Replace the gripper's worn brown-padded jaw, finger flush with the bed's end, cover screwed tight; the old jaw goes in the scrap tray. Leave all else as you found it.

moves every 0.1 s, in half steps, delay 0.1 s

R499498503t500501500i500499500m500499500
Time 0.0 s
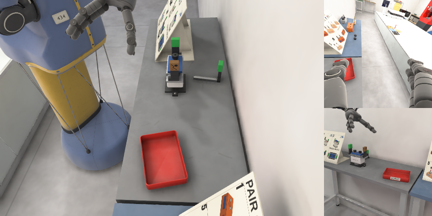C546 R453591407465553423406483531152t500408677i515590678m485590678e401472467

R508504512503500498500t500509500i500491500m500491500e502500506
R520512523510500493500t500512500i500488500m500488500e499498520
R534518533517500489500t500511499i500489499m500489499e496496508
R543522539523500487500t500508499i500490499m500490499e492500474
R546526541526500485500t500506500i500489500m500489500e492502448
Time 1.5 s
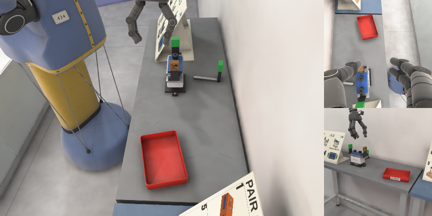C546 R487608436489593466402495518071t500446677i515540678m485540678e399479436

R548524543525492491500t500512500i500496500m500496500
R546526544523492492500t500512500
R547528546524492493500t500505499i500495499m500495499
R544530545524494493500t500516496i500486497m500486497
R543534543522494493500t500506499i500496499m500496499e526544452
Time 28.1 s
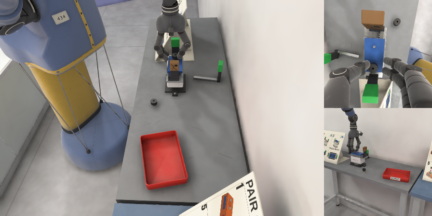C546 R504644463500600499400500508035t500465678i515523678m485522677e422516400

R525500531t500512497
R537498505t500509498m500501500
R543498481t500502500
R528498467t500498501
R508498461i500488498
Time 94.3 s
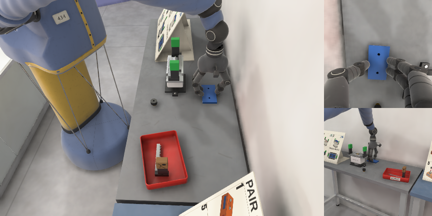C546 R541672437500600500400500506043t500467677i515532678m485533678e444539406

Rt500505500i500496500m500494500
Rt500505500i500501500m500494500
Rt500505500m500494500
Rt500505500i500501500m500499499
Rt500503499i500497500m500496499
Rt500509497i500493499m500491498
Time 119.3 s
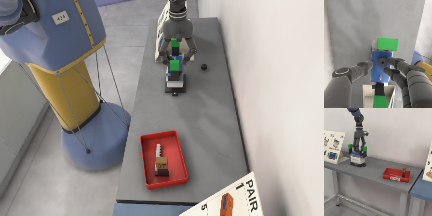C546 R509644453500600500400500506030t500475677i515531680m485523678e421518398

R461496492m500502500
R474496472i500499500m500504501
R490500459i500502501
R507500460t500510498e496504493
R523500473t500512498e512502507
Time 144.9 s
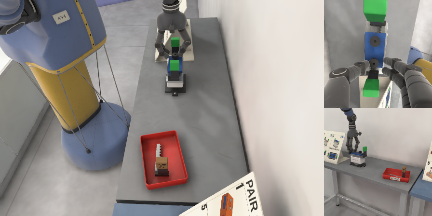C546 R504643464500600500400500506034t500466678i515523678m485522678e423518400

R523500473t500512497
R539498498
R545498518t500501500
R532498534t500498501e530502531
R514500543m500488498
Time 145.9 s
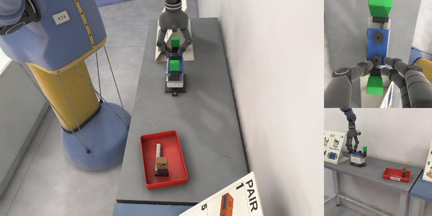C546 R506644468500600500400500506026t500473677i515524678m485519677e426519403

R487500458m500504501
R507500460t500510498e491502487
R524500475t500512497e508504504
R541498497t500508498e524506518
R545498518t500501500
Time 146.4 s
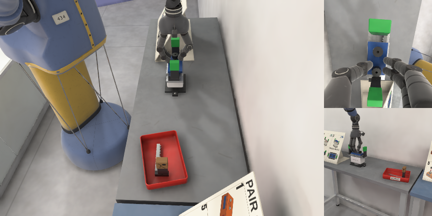C546 R507644459500600500400500507025t500476676i515524678m485524678e422519398

R532498534t500498501
R514500543m500487498
R488498539m500482497
R468498538m500483496
R461498517i500491498m500493498
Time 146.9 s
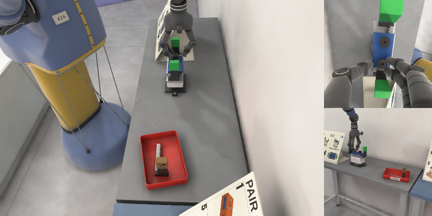C546 R509644467499600500400499506029t500475677i515530680m485524678e428519404

R461498492i500494498m500501500
R474498472i500499499m500504501e472500473
R487500458i500501500e478500478
R504500459t500510498
R519500471t500512497
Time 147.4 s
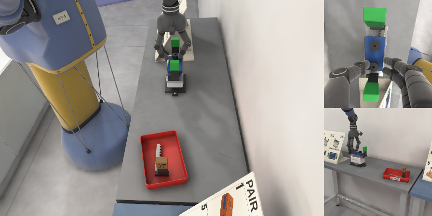C546 R504644462500600500400500506033t500468678i515523678m485523678e422519399

R518498488
Rt500501499
R501498504t500498500
Rt500497501
R502498503
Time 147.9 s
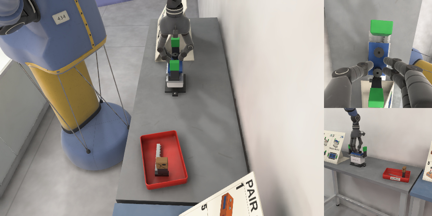C546 R507644459500600500400500507025t500476676i515524678m485523678e423519398

R521498510
R538498521
R532498534
R515500545m500488498
R489500541m500483497
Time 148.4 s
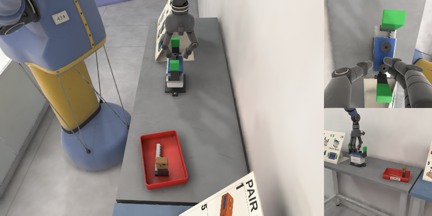C546 R512644463499600500400499507034t500474677i515526678m485537680e427520403

R469498537m500483496e492496496
R461498517i500491498m500493498
R460496493i500494499m500501500
R474498472i500498500m500504501
R488500457t500505499i500501500
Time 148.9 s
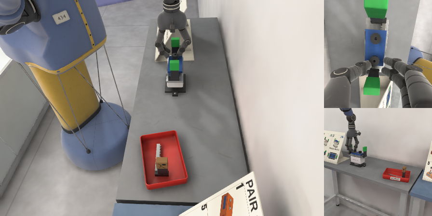C546 R504644467500600500400500506032t500467678i515523678m485521677e425519401

R507500460t500511498
R524498475t500512497
R539498498t500507498
R545500518t500500499e534504530
R532500534t500498501
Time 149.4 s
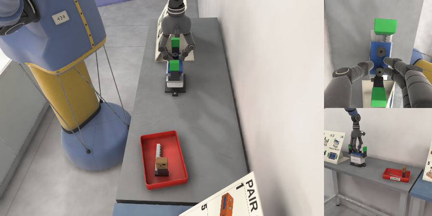C546 R509644460499600500400499507028t500477676i515524678m485531679e424520399

R514498543m500488498
R488498539m500483497
R468498535i500494499m500484496
R459498515i500490499m500494499
R461498492i500494499m500501500
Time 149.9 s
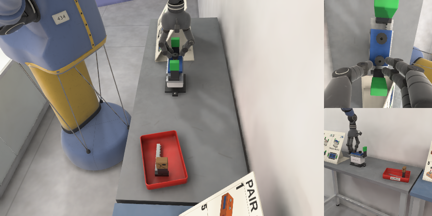C546 R507644468500600500400500507026t500475677i515526678m485520677e428520404

R474498472i500499500m500504501
R488500460e478502478
R507500460t500510497e489504488
R523500473t500512497e507508500
R538498496t500508498e525508517
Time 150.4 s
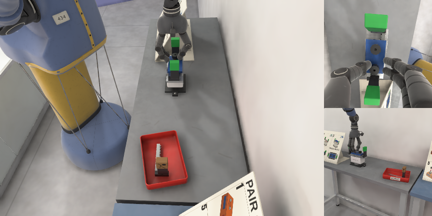C546 R505644460500600500400500507028t500473677i515523678m485524678e422519398

R545498518t500501500e535508527
R532498534t500498501e532506527
R514500543m500488498e523504521
R489500541m500483497
R469498537t500499500m500483497
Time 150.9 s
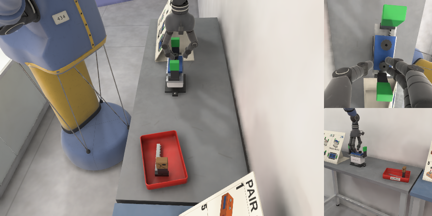C546 R511644464499600500400499506033t500475677i515531680m485531679e428520404

R461498517i500491498m500493498
R461498492m500501500
R474498472i500499500m500504501
R487500458
R504500459t500510498
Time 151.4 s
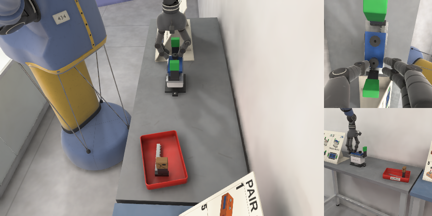C546 R504644465500600500400500506035t500466678i515523678m485523678e424519400

R523500473t500512497m500501500e507504503
R541498497t500508498
R545498518t500501500
R532498534t500498501
R514500543m500488498
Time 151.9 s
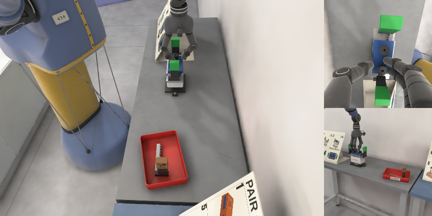C546 R511644461499600500400499507031t500477676i515524678m485537680e426520401

R488500539m500483497
R468498538t500499500m500483496
R462498518i500491498m500493498
R461496492m500501500e473496474
R473498470i500499499m500504501e471498471
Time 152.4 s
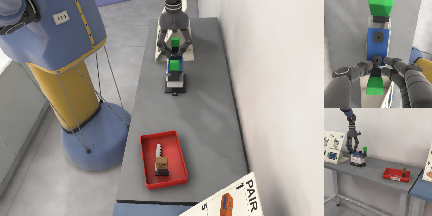C546 R506644468500600500400500506026t500474677i515524678m485520677e427520402

R487500458i500501500
R506500458t500510498
R524500472t500512497
R540498495
R545498518t500501500
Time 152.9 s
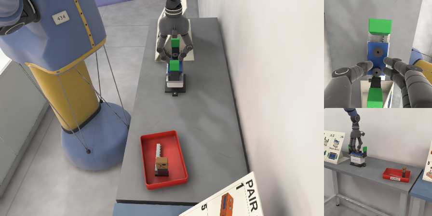C546 R507644459500600500400500507025t500476676i515524678m485524678e423520398

R532498537t500498501
R514500546m500487498
R489498541m500482497e506496508
R470496542502498499500m500481496e493494497
R476496533502488499500i500499500m500484496e492498496
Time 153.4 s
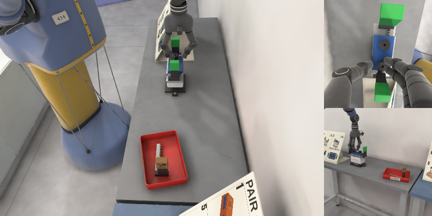C546 R509644465499600500400499506029t500475677i515527679m485526679e428520403

R493498504500476500500m500498499e491498494
R499498488500470500500m500504501e491496494
R501498483502470499500m500506502e491496494
R500498486500472500500i500497499m500504501
R500498493500474500500
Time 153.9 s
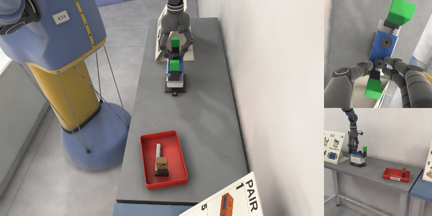C546 R508644465500600500402500482026t500475677i515525678m485523678e426518403

R500496500500484500500
hold
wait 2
Rt500505500i500496500m500495500
hold
Rt500506500i500496500m500495500
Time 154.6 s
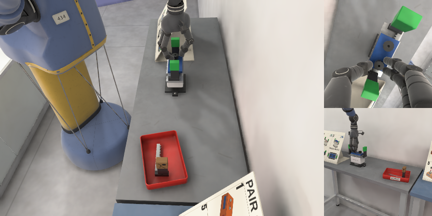C546 R508644464499600500404499472025t500476677i515523678m485523678e425517403

Rt500501500i500496500m500501500
Ri500496501m500501500
Rt500503499i500500499m500498499
Rt500515494i500492496m500488496
Rt500525489i500484493m500481493
R499498503500506500500t500525488i500483493m500481493
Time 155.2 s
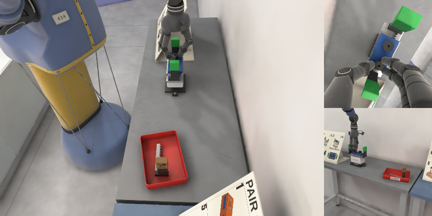C546 R508644464499600500404499472016t500481676i515518677m485519678e425517403

R498498501500518500500t500525488i500483493m500480492
R498498501500526500500t500528486i500481492m500478491
R498496501499530498500t500531484i500479491m500475490
R499496503499532498500t500532483i500479491m500474489
R499498503500532500500m500473488
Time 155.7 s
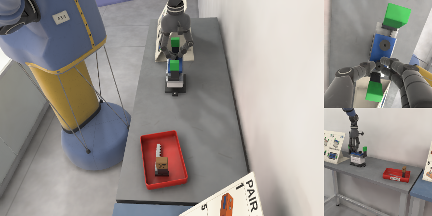C546 R508644464500600500400500492013t500482676i515515676m485520678e425519402

R499498503500496500500
hold
hold
hold
hold
R499498503500510500500
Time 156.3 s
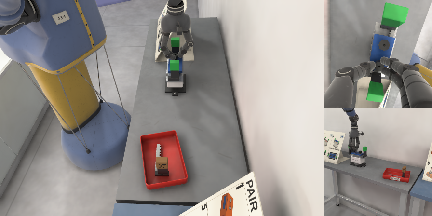C546 R508644464500600500400500493013t500482676i515515677m485520678e426520401

R499498503500520500500
R499498503499524498500
R499498503499522498500
hold
R499498503500506500500
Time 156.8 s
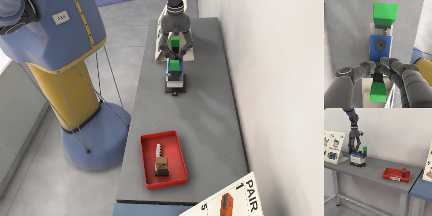C546 R508644464500600500400500509013t500482676i515515676m485520678e426521400

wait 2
R499496503t500517493i500490496m500485495
Rt500499500i500499500m500499500
Rt500499500i500501500m500501500
R501496504t500498500i500502500m500502500
R501496504t500497500i500504500m500503500
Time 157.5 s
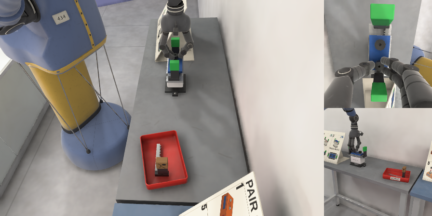C546 R508644464500600500401500511016t500480676i515516677m485522678e426522399

R499492506t500492500i500509500m500507500
R498484504t500484500i500520500m500517499
R499474503t500478500i500530500m500522499e493484507
R498466501498500497500t500474500i500528501m500525500
R498458504497500492500t500474500i500525500m500524500
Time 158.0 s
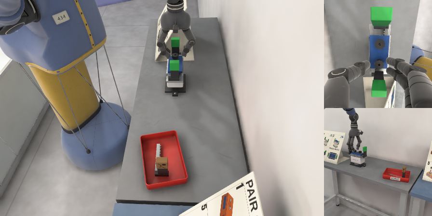C546 R508641464500600500401500511051t500464677i515536677m485538678e424519400

R493440504498500482500i500514500m500515500
R491422504497500473500
R486406504496500469500e422458477
R486398507498500468500i500501500e416456481
R483398511496500469500
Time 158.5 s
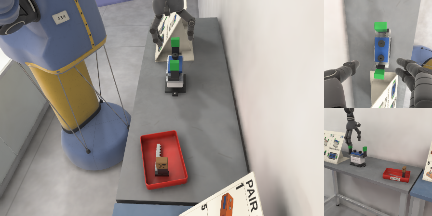C546 R507623464519598498402519511099t500438677i515560678m485560678e410510397

R477412515496498472500
R469436518498498475500
R464464522498500479500
R468492521498500482500
R474510519498500487500e482500491
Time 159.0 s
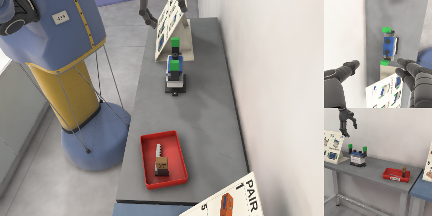C546 R500603467544590496411544510100t500438677i515560678m485560678e391501393

R483510511500500493500
hold
R498498504500500500500
hold
hold
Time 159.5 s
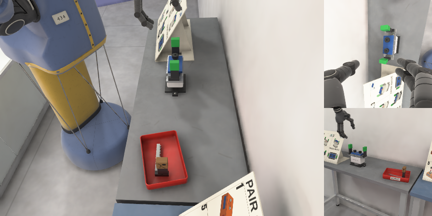C546 R496604469550587495414550510100t500438677i515560678m485560678e389501392

hold
hold
hold
hold
hold
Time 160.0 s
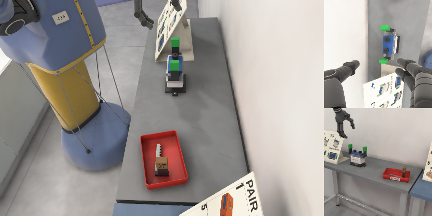C546 R496604469550587495414550510100t500438677i515560678m485560678e389501392

hold
hold
hold
hold
hold
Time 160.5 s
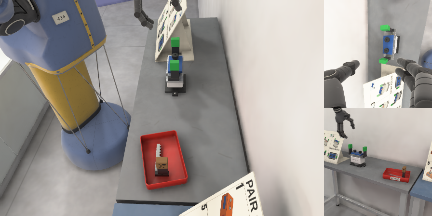C546 R496604469550587495414550510100t500438677i515560678m485560678e389501392

done
